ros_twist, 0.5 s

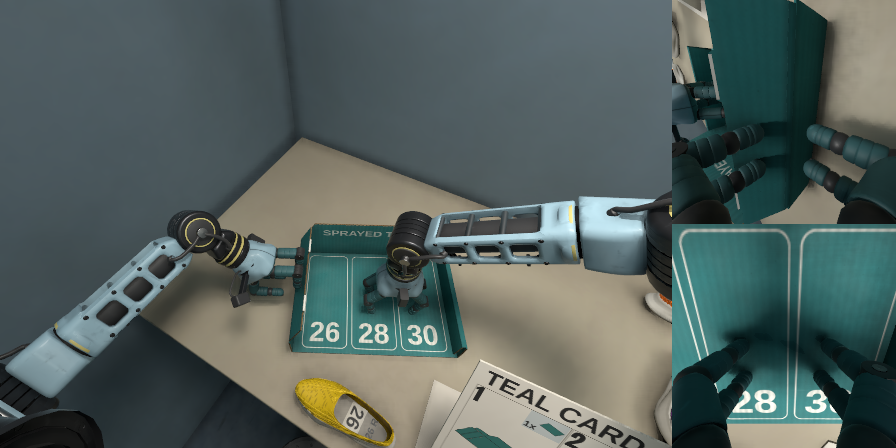R 425 -59 17, 0 0 -100, 13 -99 0, 70, tips 19 -42 131, 19 44 131, -19 40 131, -19 -42 131. L 412 138 65, 8 -66 -75, -9 74 -66, 35, tips 19 26 111, 19 -24 110, -19 -24 110, -19 26 111. Base. Head 9 52. Camera 123 14 645, 61 9 -79, 15 -99 0

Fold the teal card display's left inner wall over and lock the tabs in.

right_twist: {linear: {x: 0.000, y: 0.000, z: 0.000}, angular: {x: 0.00, y: 0.00, z: 0.00}}
right_gripper: {position: 0.077}
right_thumb: {thumb_x: 0.000, thumb_y: 0.000, thumb_z: 0.000}
right_index: {index_x: 0.000, index_y: 0.000, index_z: 0.000}
right_middle: {middle_x: 0.000, middle_y: 0.001, middle_z: -0.002}
right_ring: {ring_x: 0.000, ring_y: 0.000, ring_z: 0.000}
left_twist: {linear: {x: 0.003, y: -0.025, z: -0.039}, angular: {x: 0.20, y: 0.03, z: 0.00}}
left_gripper: {position: 0.037}
left_thumb: {thumb_x: 0.000, thumb_y: 0.000, thumb_z: 0.000}
left_index: {index_x: 0.000, index_y: -0.006, index_z: 0.003}
left_middle: {middle_x: 0.000, middle_y: -0.004, middle_z: 0.002}
left_ring: {ring_x: 0.000, ring_y: 0.000, ring_z: 0.000}
cmd_vel: {linear: {x: 0.000, y: 0.000}, angular: {z: 0.000}}
head: {pan: 0.00, tilt: 0.00}
